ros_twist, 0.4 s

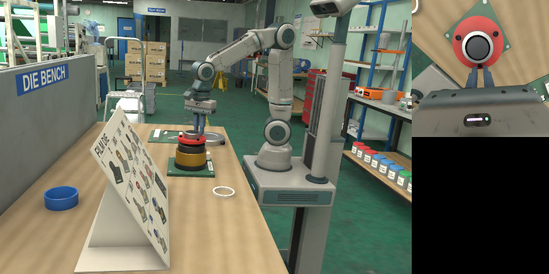R 402 122 135, 1 -1 -100, 85 -52 1, 13. Base. Camera 498 1352 471, -10 -96 -28, -99 8 6

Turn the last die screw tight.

twist: {linear: {x: 0.004, y: 0.035, z: -0.001}, angular: {x: 0.00, y: 0.00, z: 0.00}}
gripper: {position: 0.013}
cmd_vel: {linear: {x: -0.001, y: 0.000}, angular: {z: 0.006}}
